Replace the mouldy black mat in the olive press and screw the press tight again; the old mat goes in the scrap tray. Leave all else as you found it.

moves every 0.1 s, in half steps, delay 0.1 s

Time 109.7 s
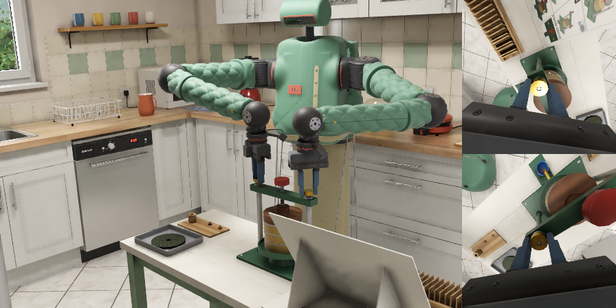C514 R517627667500600500514500401030e443547768 L553627628500600500401500511030e663576692

R498502504500608500500 L498500502500608500500
R498502504500608500500e513504489 L498500502500608498500
R498502504498606500500 L498500502500606498500
R498502504498608500500e511502491 L498500502500610500500e482496497
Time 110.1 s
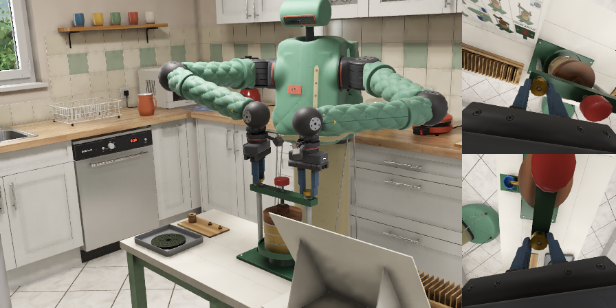C514 R517627667500600500445500416030e444545768 L553627628500600500433500574030e663575692

R498502504500606500500 L498500504500608500500
R498502504500610500500e513504489 L498500504500610500500
R498502504500610500500e513498491 L498500504500610500500
R498502504500608500500 L498500504500606500500
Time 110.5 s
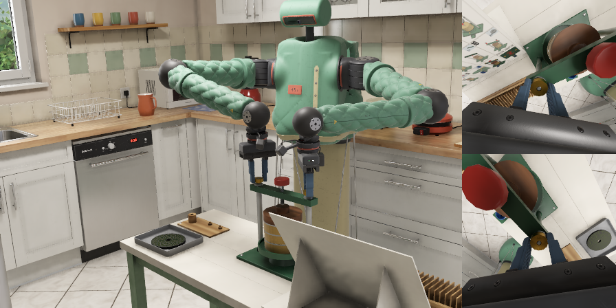C514 R517627667500600500402500482030e444543768 L553627628500600500508500600030e663573692

R498502504500608500500e513502489 L498500504500608498500e478498496
R498502504500608500500 L498500504500610498500
R498502504498606500500e513502489 L498500504500606500500
R498502504498608500500 L498500504500606500500
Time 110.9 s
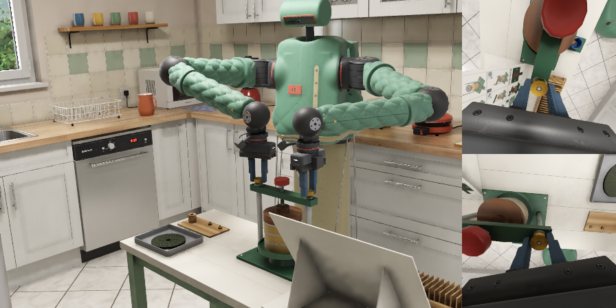C514 R517627667500600500419500558030e445540767 L553627628500600500579500562030e663571691

R498502504500608500500e515500487 L498500504500608498500e480498497
R498502504500606498500 L498500504500606498500
R498502504498608500500e515496489 L498500504500608500500
R498502504500602500500 L498500504500604500500
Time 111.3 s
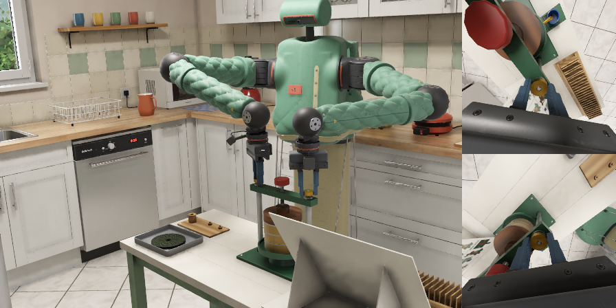C514 R517627667500600500497500600030e446536767 L553627628500600500597500475030e663570691

R500502504500570500500 L498500504500572498500
R498502504500530500500 L498500504
L498500504500504500500
hold
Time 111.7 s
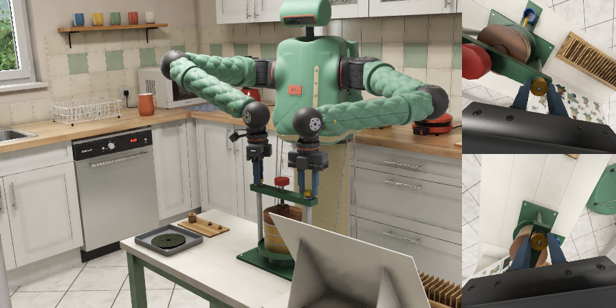C514 R517627667500600500528500596030e447535767 L553627628500600500584500446030e663570691

R498502504500500500510 L498500504500500500510
R498502504500498500509 L498498504500498500509e478500496
R498500504500492500500e511512489 L498498504500492500500
R500498502500460500500e509516491 L498496504500458500500
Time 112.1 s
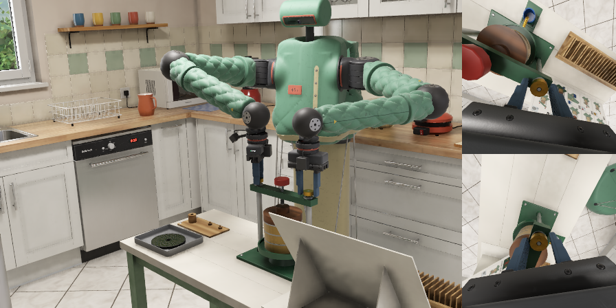C514 R517628667500600500526500597039e447535767 L552627628500600500585500447039e663569691

R500494504498420500500 L500494504500418500500
R500496504500400500500e505530490 L500492504498400500500
R500496504500394500500 L500494504498394500500
R502496504500394500500e507530488 L500496504500394500500e480514499
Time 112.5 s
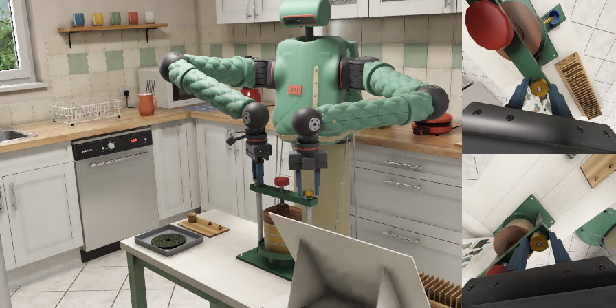C514 R517627667500600500458500591039e446538768 L552627628500600499599500515039e664570691

R498498504500392500500 L500498502500392500500
R500496502500392500500e507528488 L498496502500394500500e476512496
R498500502500396500500 L498498504500396500500
R500498502500394500500e509528489 L500496504500392500500
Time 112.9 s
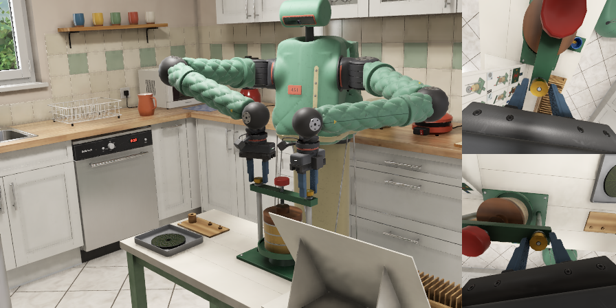C514 R517627667500600500405500531039e445541768 L552627628500600500557500582039e663571691

R500496504500394500500 L500498504500394500500
R500494504498392502500e509524491 L500496502498392500500e476512498
R500498504498394502500 L498496504498394500500
R500498504500394500500e509524489 L498496504500394500500e478512498
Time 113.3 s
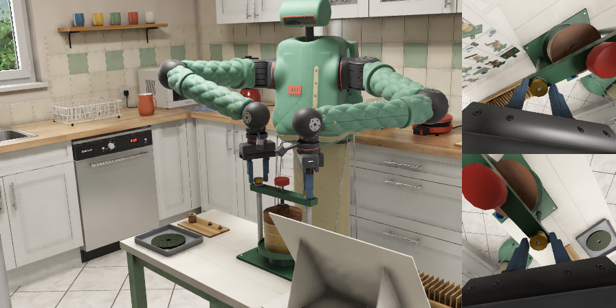C514 R517627667500600499412499453039e444544768 L553627628500600499480501598039e663573692

R498500504502392500500 L498498504500392500500
R498496502500392500500e509522491 L500496502500392500500
R500498502500392500500 L500498502500392500500e482514501
R500496502500394500500 L500496502500394500500
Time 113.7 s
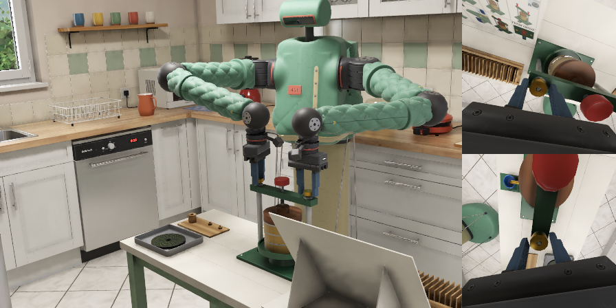C514 R517627667500600500474500403039e443546768 L552627628500600500415500552039e663575692

R500496504500392500500e509522491 L500496504500392500500
R498498504498396500500 L500498504498396500500
R498498504498392500500e509520491 L498496504498392500500e478510498
R498498504500394500500 L498496504500394500500
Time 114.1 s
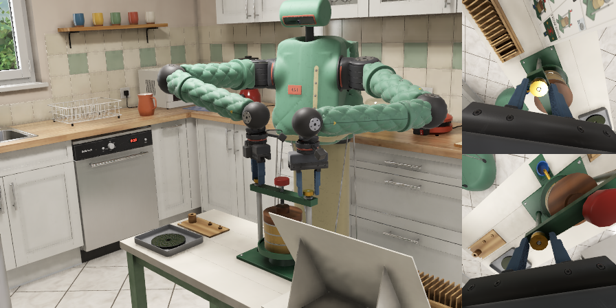C514 R517627667500600500545500411039e443548768 L553627628501600500402500483039e663577692

R500494502500396502500e513520487 L500496502500396502500
R500498502500396500480e513520487 L500498502498394500480
R502496502500426500500 L500496502500426500500
L498496504500474500500
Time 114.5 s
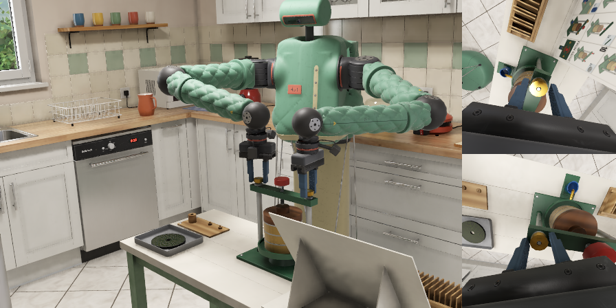C514 R517627667500600500595500470031e443550768 L552627628500600500444500417039e662579692

R498498504498530500500 L500496504500530500500
R498498504500578500500e513506489 L500496502500578500500
R498498504500600500500 L498496502498600500500
R500498504500606500500e513504489 L500496502500606500500e484492497
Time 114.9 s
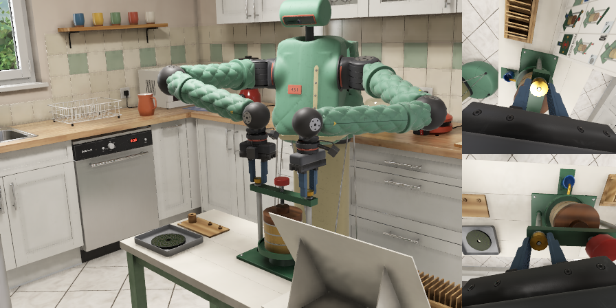C514 R517627667500600500573500431031e443549768 L553627628500600500413500450030e663578692

R500498504500610500500 L498496502500608500500
R500498504500610500500e513506489 L498496502500608500500
R498498504500606498500e513500489 L498496502500606500500
R500498504500608498500 L498496502500608500500
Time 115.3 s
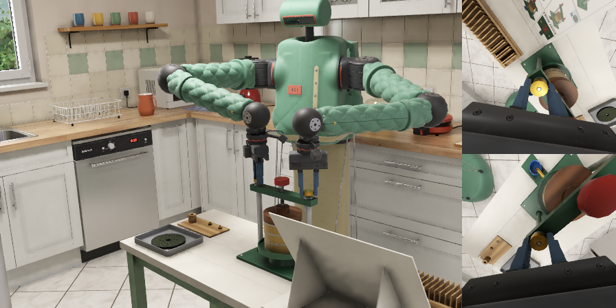C514 R517627667500600500509500400031e443548768 L553627628500600500402500519030e663576692

R498498504500608500500 L498496502500608500500e480496497
R498498504500606500500e513502489 L498496502500606500500
R500498504500604500500 L498496502500606500500
R498498502500604500500e515502487 L498496502500606500500
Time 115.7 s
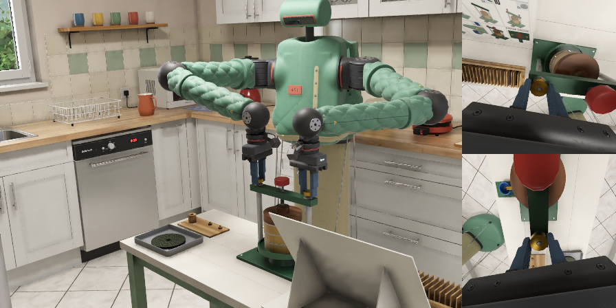C514 R517627667500600500433500425031e444545768 L553627628500600500447500585030e663573692

R498498502500606500500 L498496504500606500500
R498498502500608500500e515502489 L498496504500606500500e476500496
R498498502500608500500 L498496504500608500500
R498498502500604500500e515502489 L498496504500606500500e476498496
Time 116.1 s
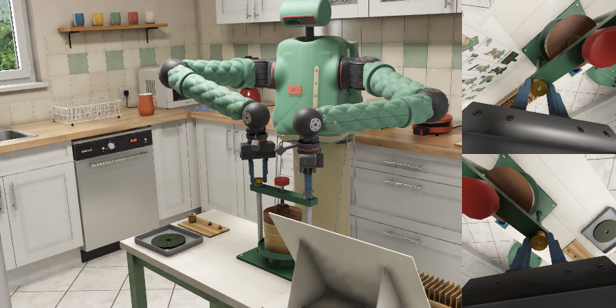C514 R517627667500600500400500508031e444542768 L553627628500600500536500593030e663572691

R498498502500606500500 L498496504500606500500
R498498502498608500500e515500487 L498496504500606498500
R498498502498606500500 L498496504500606498500
R498498504500606500500e517498487 L498496504500606500500e478498496
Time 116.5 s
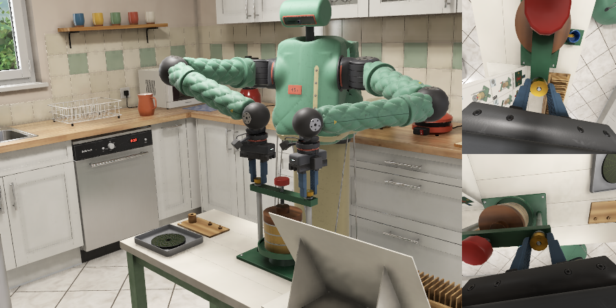C514 R517627667500600500437500577031e445540768 L553627628500600500592500539030e663571691

R498498504500608500500 L498496504500608500500
R498498504500606500500e517496487 L498496504500608500500
R498496504500606500500 L498496504500606498500
R498496504500578500500 L498496504500578498500
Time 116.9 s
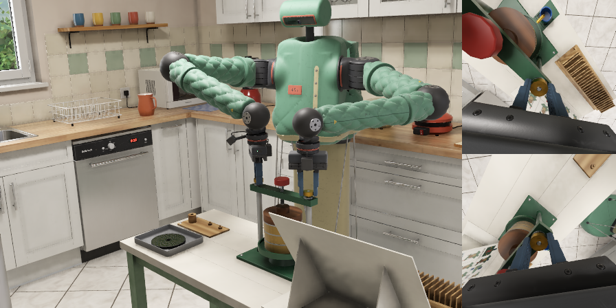C514 R517627667500600500513500599031e446536767 L553627628500600500591500459030e663569691

R498496504500536500500 L498496504500536500500
hold
hold
R498496504500496500510 L498496504500496500510
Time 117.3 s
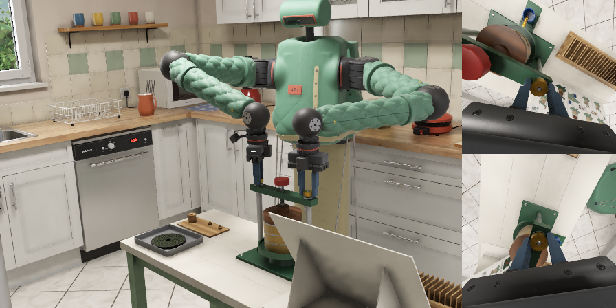C514 R517627667500600500529500596031e446535767 L553627628500600500584500445030e663569691

R498496504500488500509 L498496504500488500509e476502496
R498496504500452500500e511520487 L498496504500452500500
R500498502500412500500 L498496504500412500500
R500498502500396500500e507532488 L500496502500396500500
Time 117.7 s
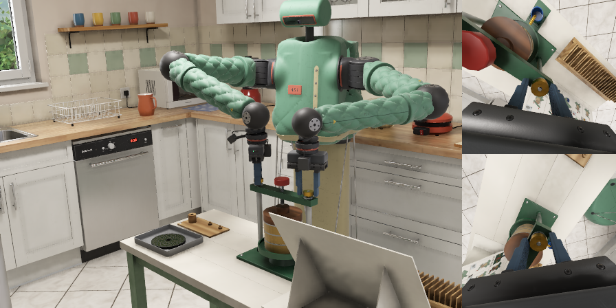C514 R517627667500600500492500600040e446537768 L552627628500600500598500479039e663570691

R500498502500394500500 L500496502500394500500
R500496502500394500500e507530488 L502498502500392500500e482510499
R500496504500396500500 L500498504498394500500
R500496504500392502500e507528490 L500494504498392500500
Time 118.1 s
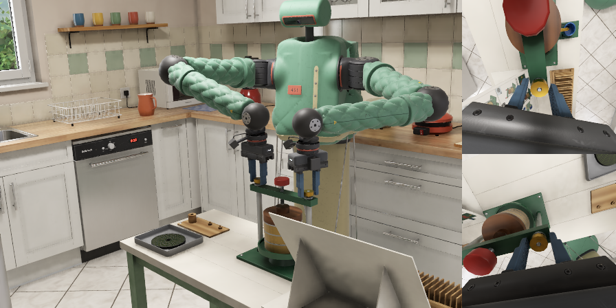C514 R517627667500600500423500564040e445540768 L553627628500600500583500556039e664570691

R500498504500392502500 L498496504500394500500
R500496502500394500500e509524489 L500496502500396500500e474512496
R498498502500396500500 L500498504500394500500
R500498504500394500500e507522492 L500496504500392500500
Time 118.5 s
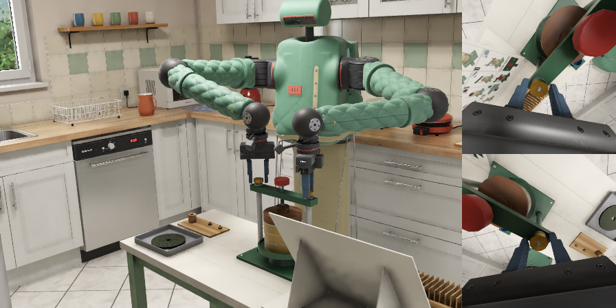C514 R517627667500600500400500497040e444542768 L553627628500600500526500597039e663572691

R500498504500392500500 L500496504500394500500
R500496504500392500500e509524491 L498494502500394500500e476508498
R500498504500392500500 L498498504500392500500
R498496502500394500500e509522491 L498496504498392500500
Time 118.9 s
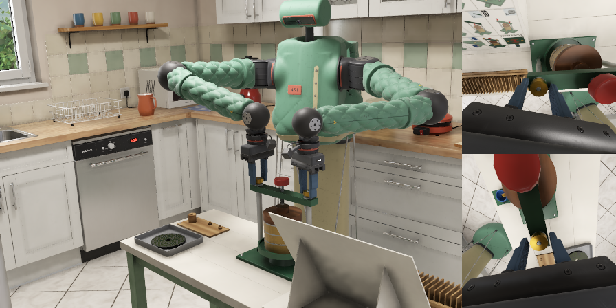C514 R517627667500600500442500418040e444546768 L552627628500600500439500579039e663573692

R498496502500396500500 L500498502498394500500
R500496502500394500500e509520491 L500496502500396500500e476516498
R500498504500392500500 L500496504500394502500
R500496504498392500500e509520491 L500496504500392502500e480514499
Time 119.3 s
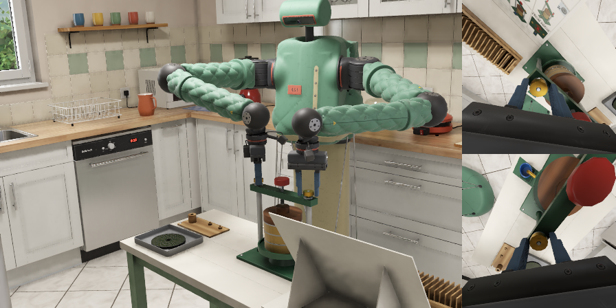C514 R517628667500600500510500400040e443547768 L552627628500600500402500520039e663575692

R498498504498396500500 L500498504500394500500
R498496504500394502500e511522489 L498496502500392500500
R500498504500394502500e513520487 L498496502500394500500
R500496502500396500480 L500496502500398500480
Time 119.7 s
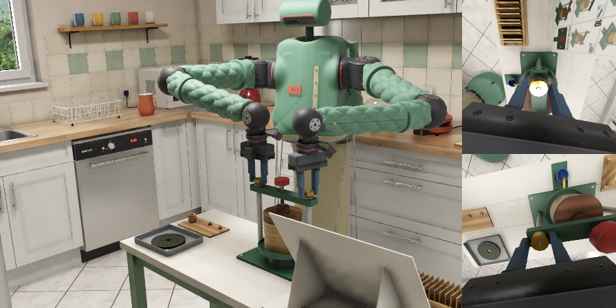C514 R517627667499600500584500446040e443549768 L552627628500600500424500435039e662578692

R500496502500434500500e511514491 L500496504498434500500
R500496502500484500500 L500496504498484500500
R500496504500540500500 L500496504500540500500e480496497
R498496504498584498500 L500496502500584500500
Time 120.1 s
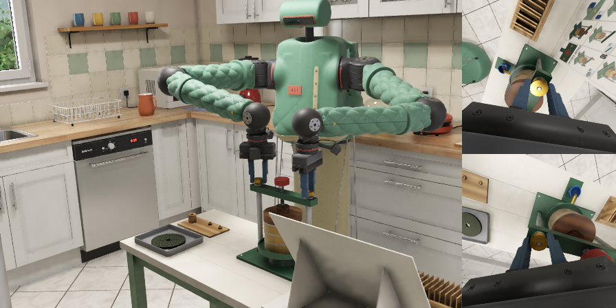C514 R517628667500600500592500460031e443549768 L552627628500600500436500423030e663579692

R498496504498604500500e509508493 L500496502500606500500
R498496504500606500500e513506489 L500496502500606500500
R500496504500608498500e513502489 L500496502500608500500
R500496504500608500500 L500496502500608500500
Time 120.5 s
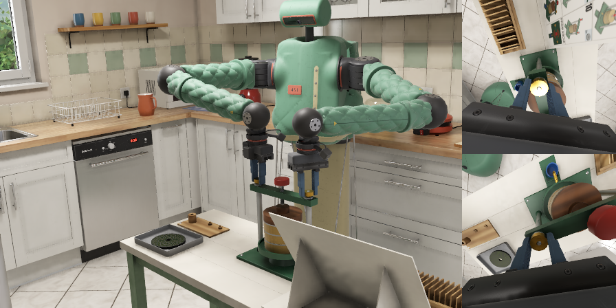C514 R517628667500600500535500406031e443548768 L553627628500600500400500493030e663577692

R498496504500606500500e513506489 L498496502500608500500e478494496
R498496504500606500500 L498496502500608500500
R498496504500608500500e515502487 L498496502500610500500
R498496504500606500500 L498496502500608500500e480494497
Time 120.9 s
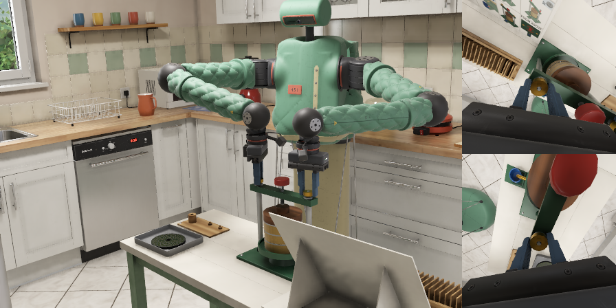C514 R517628667500600500465500406030e443547768 L553627628500600500419500559030e663575692

R500496504500608500500 L498496502500610500500
R500496502500608500500e515504487 L496496502500610500500
R498496502498608500500 L496496502500610500500
R498496502498608500500e513504489 L496496504500608500500
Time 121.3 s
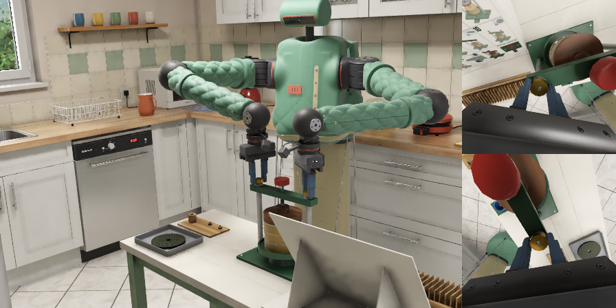C514 R517628667500600500404500471030e444544768 L553627628500600500500500600030e663573692

R498496502500606500500e515498489 L496496504500606500500e478496496
R498496502500608500500 L496496504500608500500
R498496502498608500500e515502487 L496496504500608500500
R498496502498606500500e515496489 L496496504500608500500
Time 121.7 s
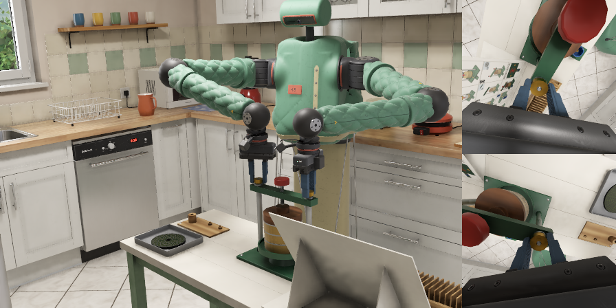C514 R517628667500600500409500541030e445542768 L553627628500600500564500577030e663571691

R498496502498608500500 L498496504500610500500
R498496502498606500500e515500489 L498496506500608500500e476498496
R498496504498606500500 L498496506500608500500
R498496504498608500500e515496489 L498496506500608498500
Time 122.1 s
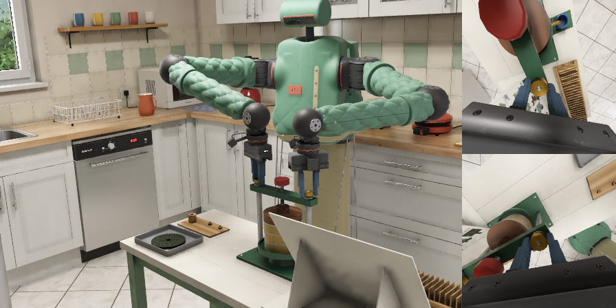C514 R517628667500600500477500597030e446538767 L553627628500600500600500494030e663570691

R498496504498604500500 L498496506500604498500
R498496504498572500500 L498496506500572500500
L500496506500526500500e478500496
hold
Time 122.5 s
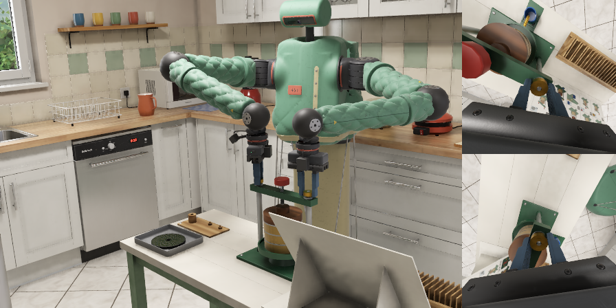C514 R517628667500600500528500596030e446536767 L552627628500600500584500446030e663569691

hold
R500496504500500500500 L500496504500500500500
hold
hold
hold
R500496504500500500500
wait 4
R498496504500498500510 L500496504500498500510
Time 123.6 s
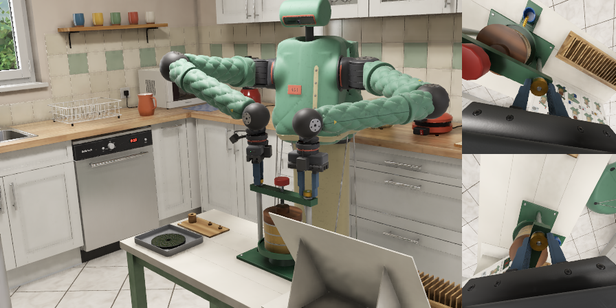C514 R517628667500600500529500596030e446536767 L552627628500600500584500445030e664568691

R498496504500488500509 L500496504500488500509
R498496504500450502500 L500496506500450500500
R498496504500412502500e507526490 L500496504500412500500
R500498502500396500500 L498496502500396500500
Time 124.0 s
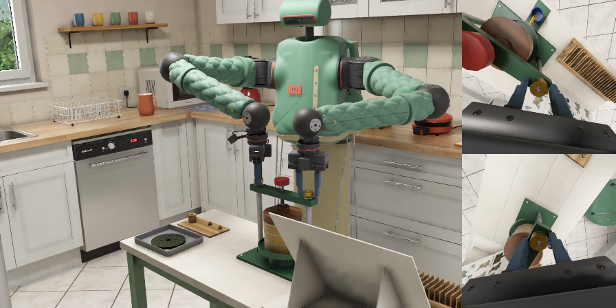C514 R517628667500600500493500600039e446538767 L553627628500600500598500479039e664569691

R500498500500394500500e507530490 L498496502498394500500e478510498
R498498502500396500500 L498498502498394500500
R500496504500394500500e507528490 L500496504500394500500e478512498
R500498504500394500500 L500498504500396500500
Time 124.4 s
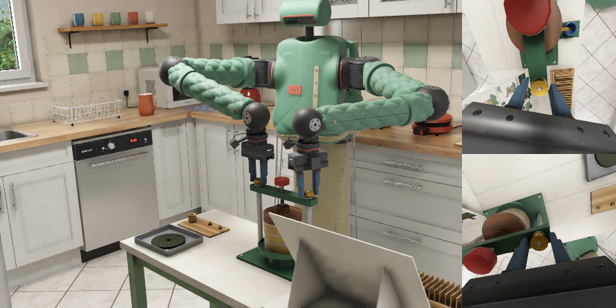C514 R517628667500600500422500563039e445541768 L553628628500600500582500557039e664571691

R500496502500394500500e509524491 L500496504500396500500e478510498
R500498504500394500500 L498496504500394500500
R500496504500394500500e507524492 L498494502500394500500
R498498504500394500500 L500498504500394500500
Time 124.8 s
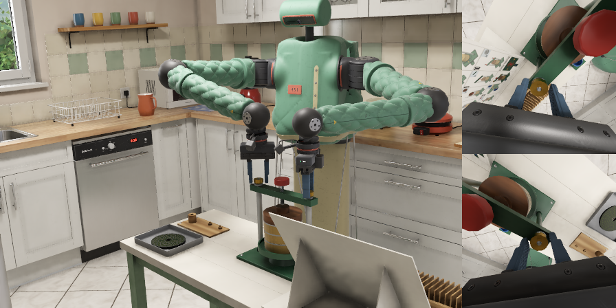C514 R517628667500600500400500497039e444543768 L552627628500600500526500597039e663571691

R498496502500394500500e509524489 L500496504500392500500e480512499
R500498502500392500500 L500496502500392500500
R500496502498392500500e509520491 L498496502500392500500
R498498504500394502500 L498498504498394500500
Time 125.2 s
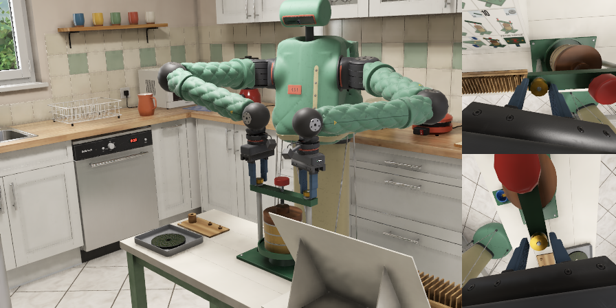C514 R517628667500600500441500419039e443546768 L553627628500600500439500579039e663574692

R498496504500394502500e511520489 L500496504498392500500e480510499
R500498504500392500500 L500496504500392500500
R500496504500392500500e509522491 L500494502500394500500
R500498504500394500500 L498498504500394500500
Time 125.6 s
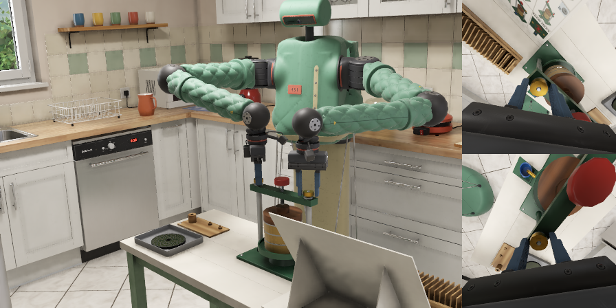C514 R517628667500600500509500400039e443548768 L553627628500600500402500520039e663575692

R500496502500394500500e509518493 L500496502498394502500
R498498502500396500500 L500498502498396500500e478514498
R500494502498396500500 L500496504500394500500
R500496504498400500480e509520491 L498496504500398502480
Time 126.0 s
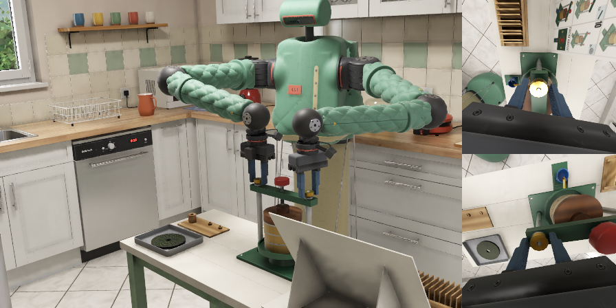C514 R517628667500600500579500438039e443549768 L552627628501600500419500442039e663577692

R498498504500438500500 L500496504500438500500
R500498502500486500500 L500494504500486500500
R498498504500536500500 L500494502500540500500
R498498504500576500500e513506489 L500494502500584500500e480496497
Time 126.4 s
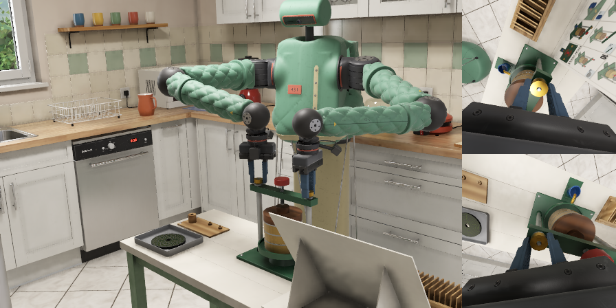C514 R517628667500600500594500467031e443550768 L553628628500600500441500419030e663579692

R498498504500594500500 L500494502500602500500
R500498504500598500500e513504489 L500494502500604500500e482492497
R500498504500600500500 L498494502500606500500
R500498504500598500500e513508489 L498494502498606500500
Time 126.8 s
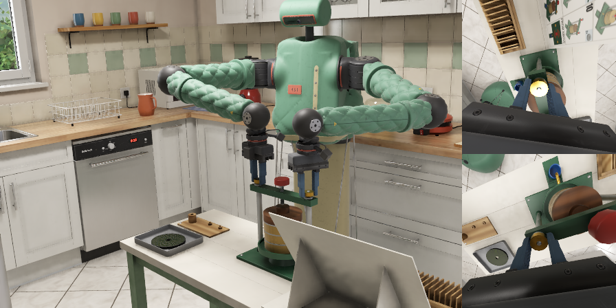C514 R517628667500600500543500409031e443549768 L553628628500600500400500492030e663576692

R500498504500598500500e515504487 L498494502498608500500
R500498504500596500500 L498494502500606500500
R500498504500596500500e513506489 L498494502500606500500e480490497
R500498504498598500500 L498494502500606500500
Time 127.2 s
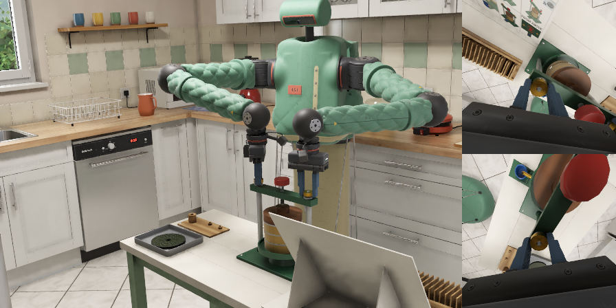C514 R517628667500600500469500405031e444547768 L553628628500600500426500567030e663574692

R500498504498596500500e513502489 L498494502500604500500
R500498504500600498500 L498494504500608500500
R500498502500598498500e513506489 L498494504500606500500
R498498502500598500500 L498494504500606500500
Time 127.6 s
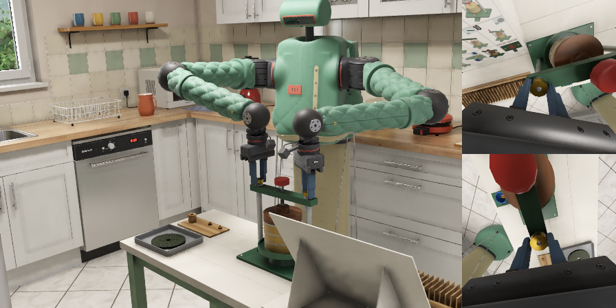C514 R517628667500600500418500443031e444545768 L553628628500600500487500599030e663573692

R498498502500596500500e513504489 L498494504500604500500e480494497
R498498502498596500500 L498494504500604500500
R498498502498596500500e513504489 L498494504500604500500
R498498504500596500500 L498494504500604500500
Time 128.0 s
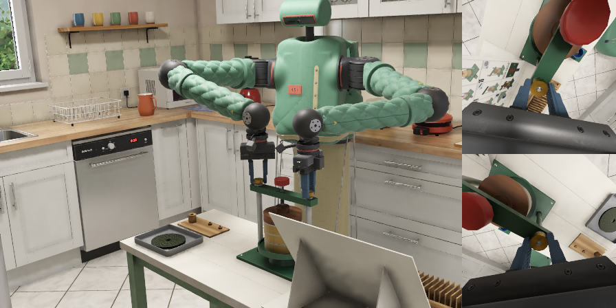C514 R517628667500600500401500513031e444543768 L553628628500600500562500579030e663571691

R498498502500598500500e515502487 L498494504500608500500e478500496
R498496502500598500500 L498494504500606500500
R498496502500600500500e515500489 L498494504500608500500
R498496502500600500500 L498494504500602500500e478500496
